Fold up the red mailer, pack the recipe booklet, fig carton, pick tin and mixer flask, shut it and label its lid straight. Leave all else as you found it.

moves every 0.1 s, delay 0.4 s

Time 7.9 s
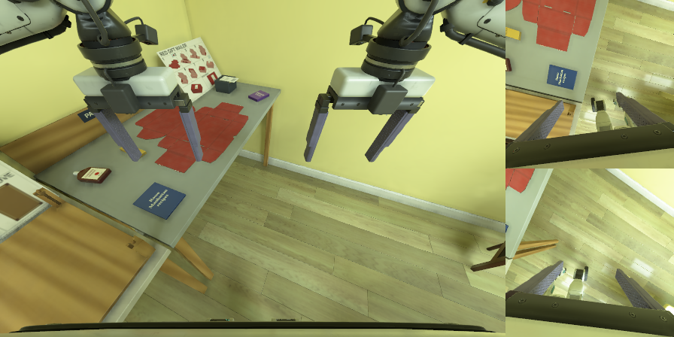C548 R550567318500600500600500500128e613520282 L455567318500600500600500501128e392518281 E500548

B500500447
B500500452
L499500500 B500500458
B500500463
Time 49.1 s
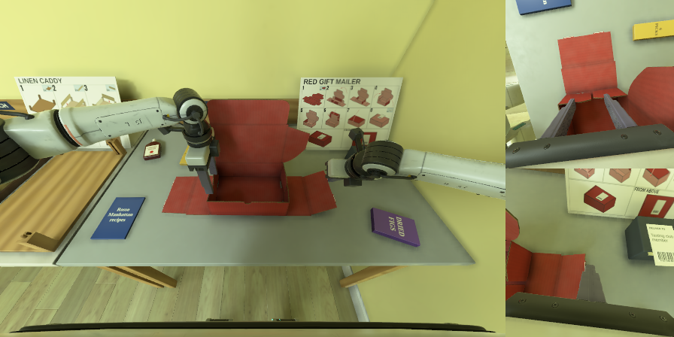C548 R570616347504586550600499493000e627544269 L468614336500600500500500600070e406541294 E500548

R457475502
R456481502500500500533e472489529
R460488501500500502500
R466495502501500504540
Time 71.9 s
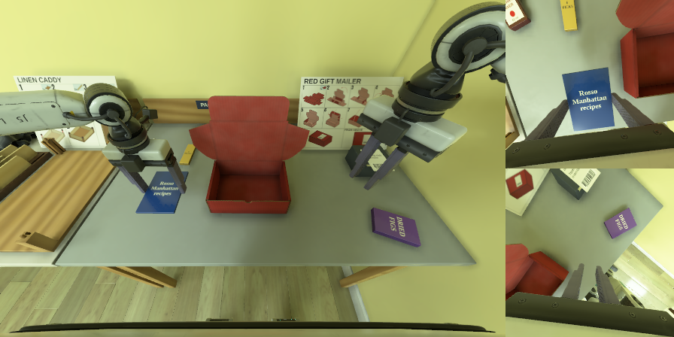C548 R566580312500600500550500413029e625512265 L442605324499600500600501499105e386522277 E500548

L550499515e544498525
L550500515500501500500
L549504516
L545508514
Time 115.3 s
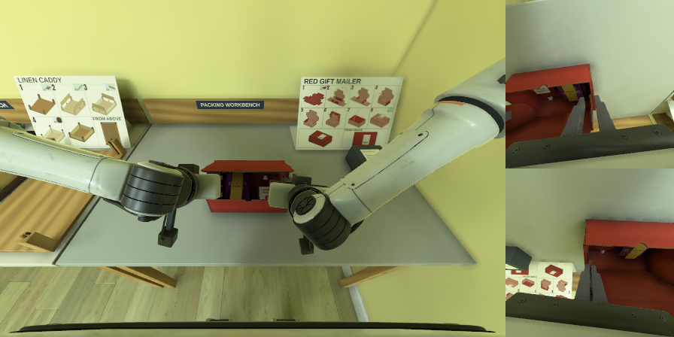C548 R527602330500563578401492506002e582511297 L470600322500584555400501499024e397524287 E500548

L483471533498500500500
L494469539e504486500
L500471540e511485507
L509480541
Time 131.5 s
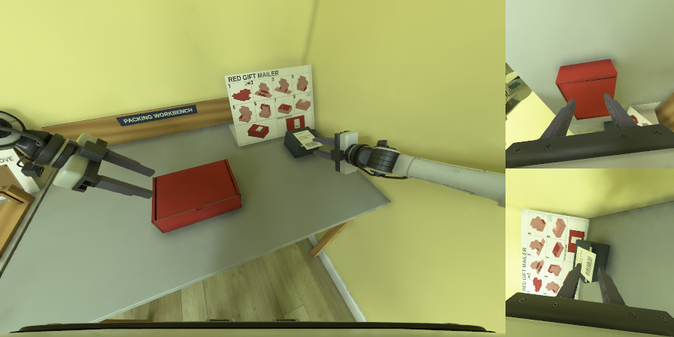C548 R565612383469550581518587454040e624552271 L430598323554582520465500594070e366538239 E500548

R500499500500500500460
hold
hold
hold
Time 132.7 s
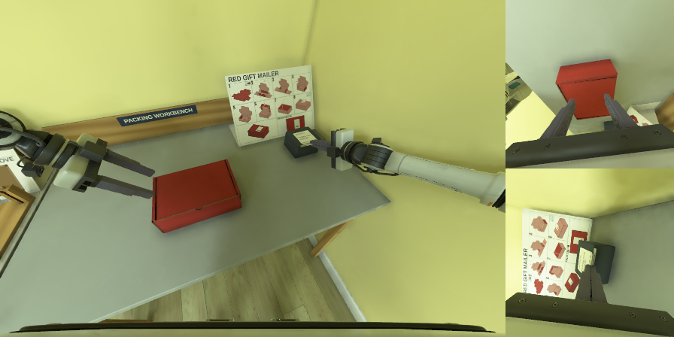C548 R564612387468548582517588455000e623554272 L430598323554582520465500594070e366538240 E500548

R503460491
R502455488
R490464484
R474477481
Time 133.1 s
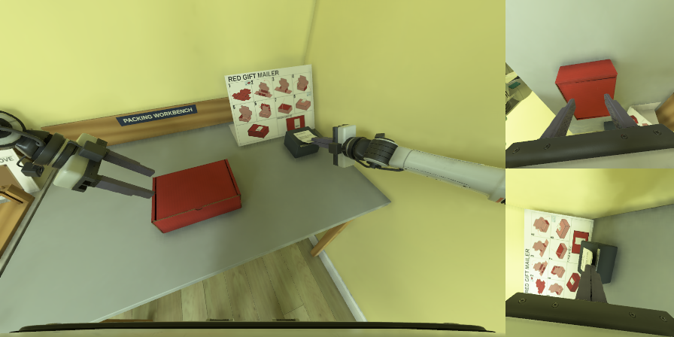C548 R564604385469549581518587454000e625550271 L430598323554582520465500594070e366538239 E500548

R462488479
R455495478e491506512
R452498478e488504517
R452498477
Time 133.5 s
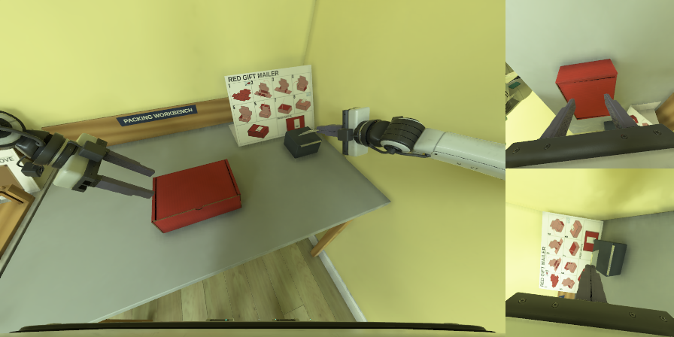C548 R559589378469550581518587454000e628543267 L430598323554582520465500594070e366538239 E500548

R452498477
R452497477
R453498477
R453498477e468506527
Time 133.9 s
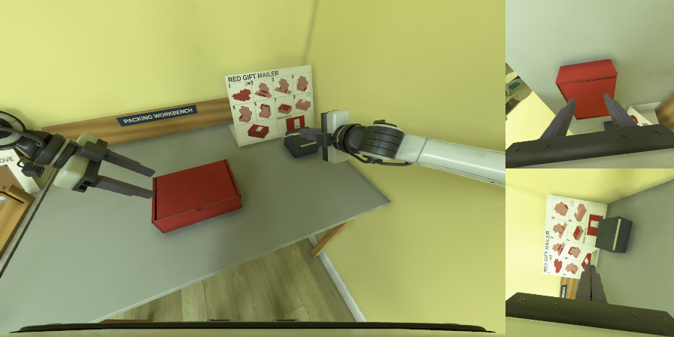C548 R539587368469550581518587454000e623546274 L430598323554582520465500594070e366538239 E500548

R452498477e463499529
R452497477
R452497477
R453498477
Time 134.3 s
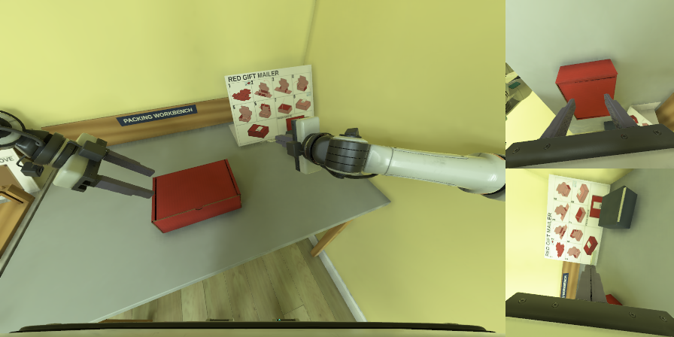C548 R518586358469550581518587454000e611550285 L430598323554582520465500594070e366538239 E500548

R453498477
R453498477
R453498477e447493514
R452498476e442477512
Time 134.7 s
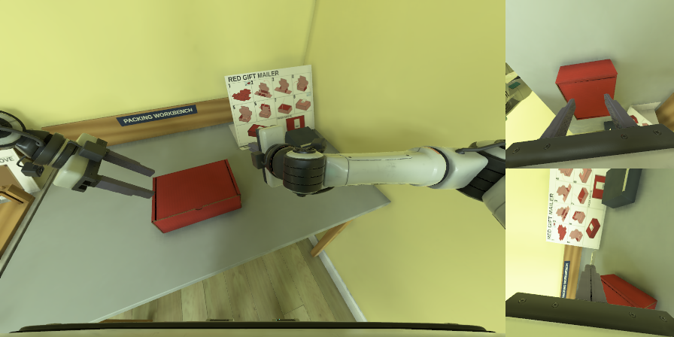C548 R497585347469550581518587454000e592551296 L430598323554582520465500594070e366538239 E500548

R452497477e442468508
R455500478e444467502
R469513484e458476498
R484524492e476492497
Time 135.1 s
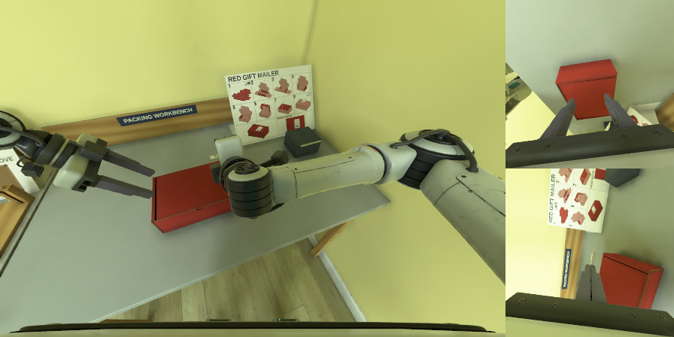C548 R475584337469550581518587454000e568548302 L430598323554582520465500594070e366538239 E500548

R495518497499500501500
R499506499
R500501500500500500500
hold
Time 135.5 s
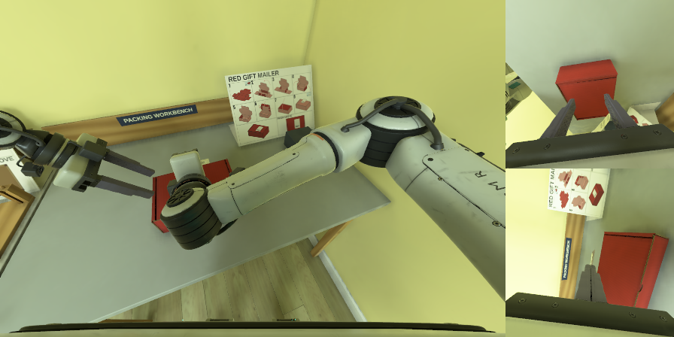C548 R461589330470549581518587454000e550538302 L430598323554582520465500594070e366538239 E500548

R500501500
R501506500
R501512501500499500500
R501514500
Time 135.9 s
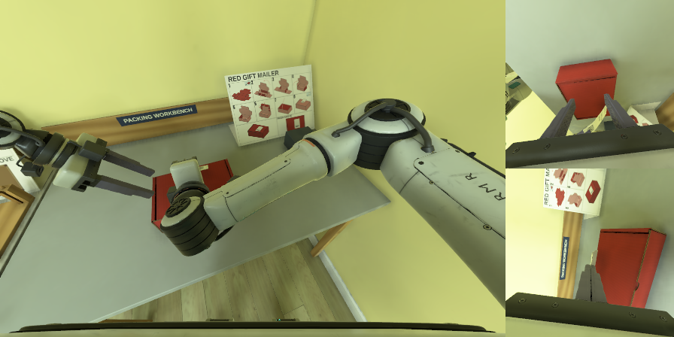C548 R461591330470550581517587454000e549539302 L430598323554582520465500594070e366538239 E500548

R501514498e498498500
R501513495e495491500
R502512494e494496499
R503512493e497505499
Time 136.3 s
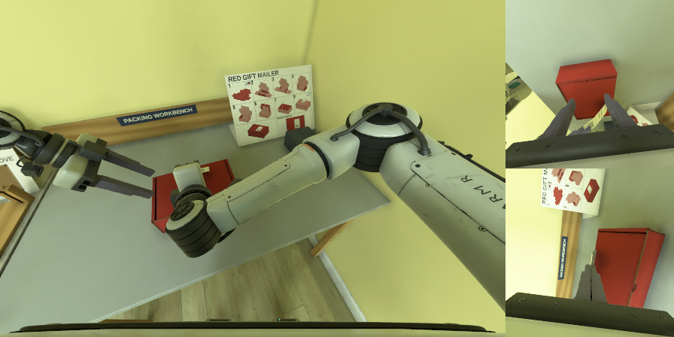C548 R461595330469550581518587454000e549541302 L430598323554582520465500594070e366538239 E500548

R503512494 L501503501
R502514495499499499500 L506515502
R501514496 L511527504500499500500
R502514496500500500500 L510527504
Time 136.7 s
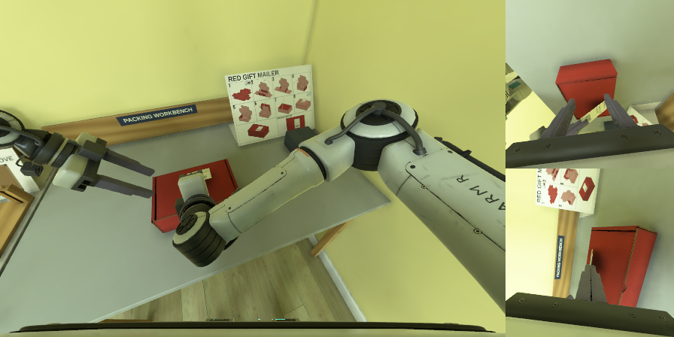C548 R462601327469549581518587454000e547541302 L430598323554582520465500594070e366538239 E500548

R501513496500500500513 L507520503
R500506498 L504514501
R500500499500500500500 L503511500
R500498499 L502507501
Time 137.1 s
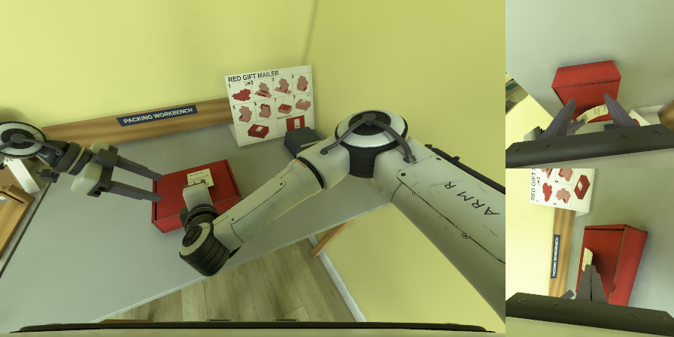C548 R463607325468550581519587454000e547544301 L434607324554582520464500593070e367540243 E500548

hold
L501506500
hold
hold
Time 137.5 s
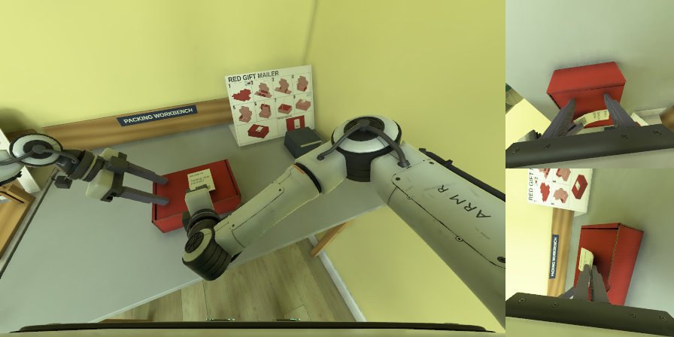C548 R463608325468550581518587454013e546545302 L435611325553582522463499593070e367541244 E500548

hold
hold
R500501502
hold
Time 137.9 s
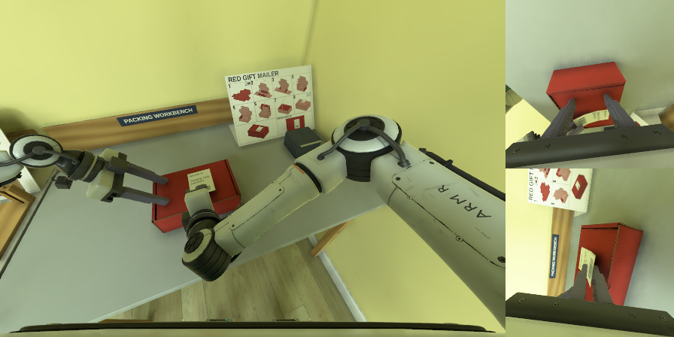C548 R463608325468550581519587454013e546545302 L435611325553582522463499593070e367541244 E500548

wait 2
R504498491
R507495484
R503492495
R496490511
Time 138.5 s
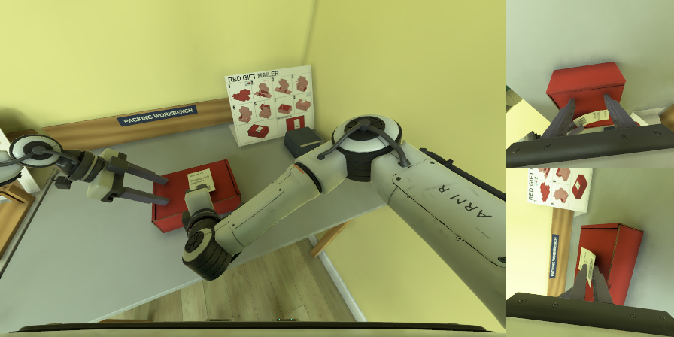C548 R463608325468550581519587454013e546545302 L435611325553582522463499593070e367541244 E500548

R489493527
R485498538
R484502543
R484503542
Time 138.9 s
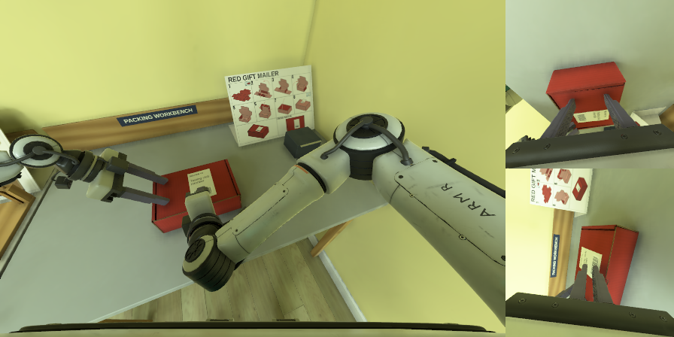C548 R464605323468550581519587454013e547544302 L435611325553582522463499593070e367541244 E500548

R486506535
R489510527
R494511515
R499509503
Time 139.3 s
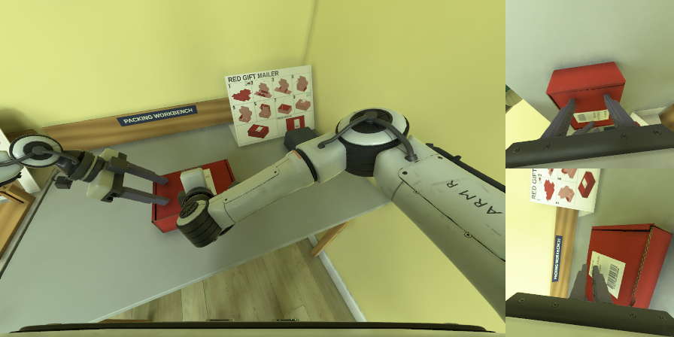C548 R457604341469550581519587454013e546543302 L435611325553582522463498593070e367541244 E500548

R504506488
R508505477
R510505472
R511504471
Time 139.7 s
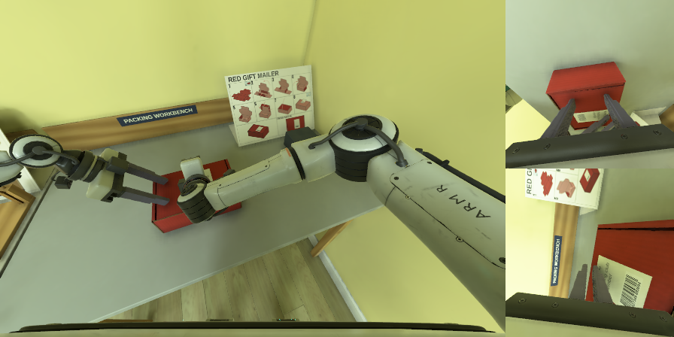C548 R455608348469550581518587454013e544545301 L435611325553582522463498593070e367541244 E500548

R511505471e500499500
R511505472
R511504471
R511503472 L500503500
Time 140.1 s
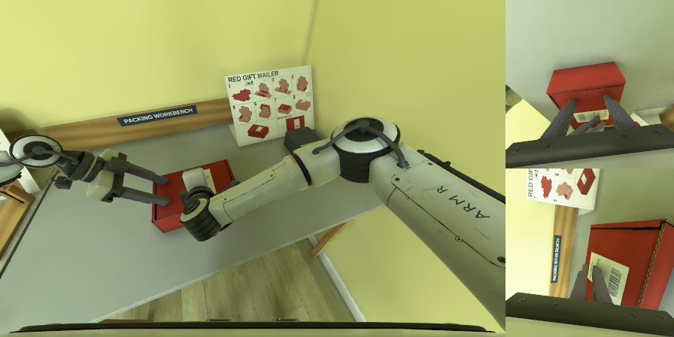C548 R459608338468549581518587455012e546546301 L435611325553582522463499593070e367541244 E500548

R508494479 L496492498
R506483487497500499540 L491478497
R507472495494501497540 L489468495
R509467501491501496540 L489466495
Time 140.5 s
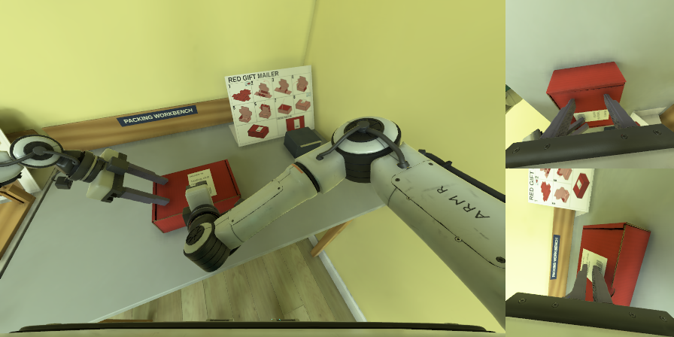C548 R463609326468549581518587455013e547546301 L435611325553582522464499593070e367541244 E500548

R509465504488500495540 L489467496
R510465506487500495531 L489468496
R510464506487500495500 L488468496
R509466505488500495500 L489470496
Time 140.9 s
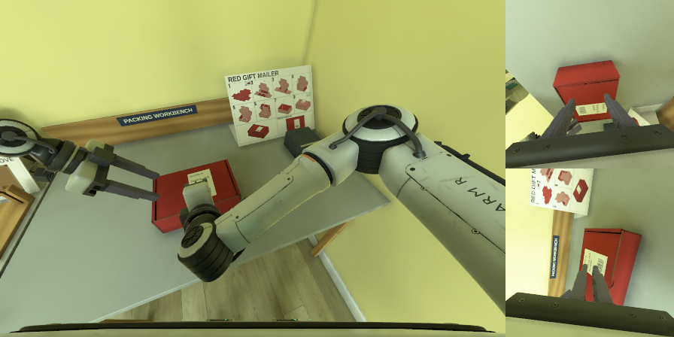C548 R467598323471557577521582447030e551539303 L431599323553582521464500593070e366538239 E500548

R506479503492500497500 L494482497
L498495499
hold
hold
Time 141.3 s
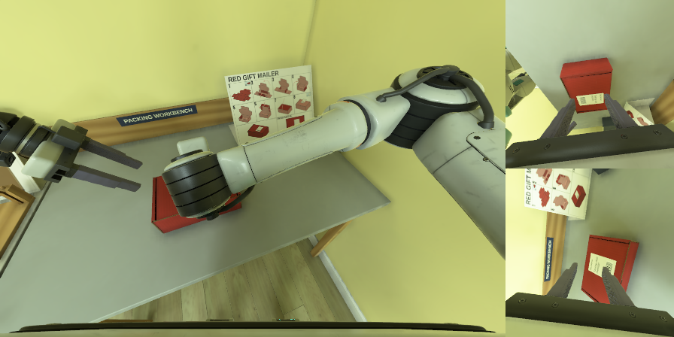C548 R471582325475573564527569433061e559527303 L425584321554582521464500593070e365537236 E500548

hold
hold
hold
hold
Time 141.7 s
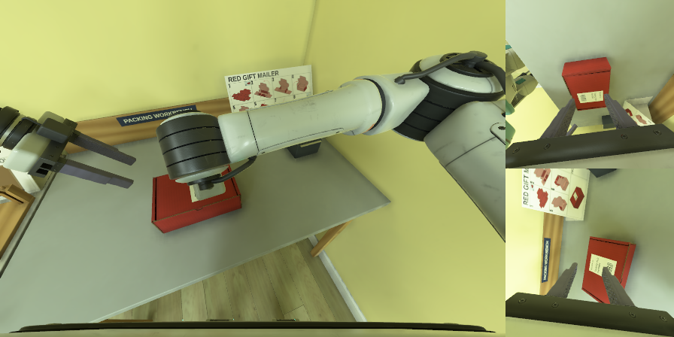C548 R471580325476574562527567431061e560526303 L425583320554582521464500593070e365536236 E500548

R500500499 L500501500
hold
hold
hold
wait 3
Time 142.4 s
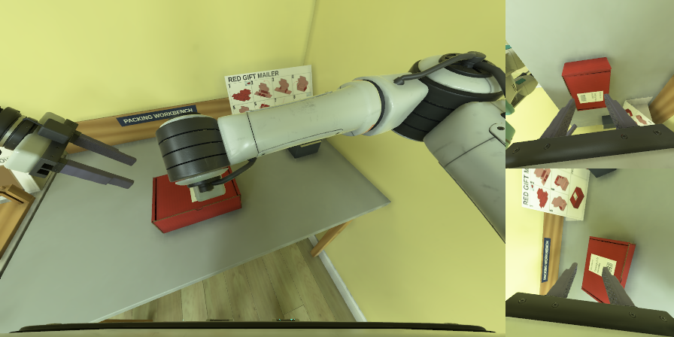C548 R471580325476574562527567431061e560526303 L425583321554582521464500593070e365536236 E500548

hold
hold
hold
hold
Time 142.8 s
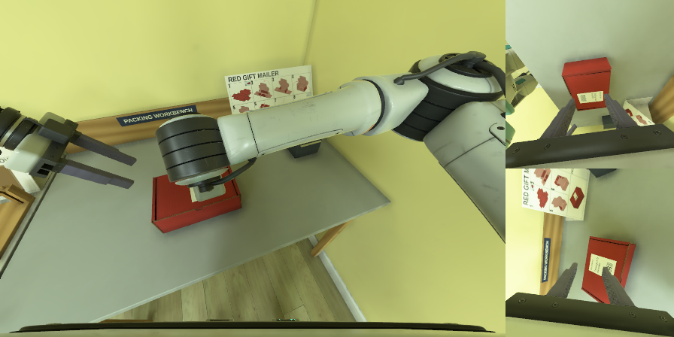C548 R471580325476574562527567431061e560526303 L425583321554582521464500593070e365536236 E500548

hold
hold
hold
hold
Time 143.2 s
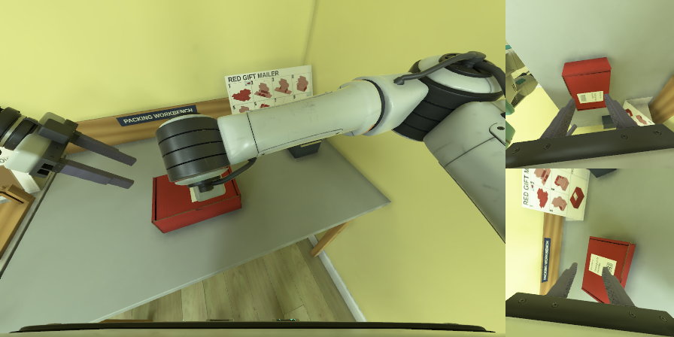C548 R471580325476574562527567431061e560526303 L425583321554582521464500593070e365536236 E500548

done
